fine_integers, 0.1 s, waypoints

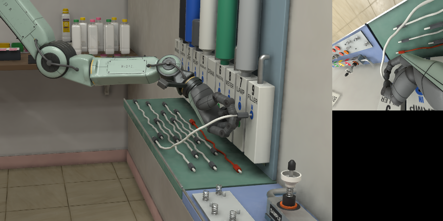R 729 -478 162, 48 -86 16, 21 -6 -98, 0, tips 24 41 129, 30 59 130, 8 54 76, -13 52 67. Camera 163 -1747 552, 27 93 -26, 96 -28 2
72948,-47787,16164,-3119,17427,-19588,0,2430,4144,12852,3042,5880,13035,802,5375,7558,-1347,5204,6749

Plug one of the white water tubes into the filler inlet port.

73582,-47771,16159,-3463,17417,-19360,0,2354,4786,12543,2737,5220,12573,797,5379,7631,-1345,5208,6741
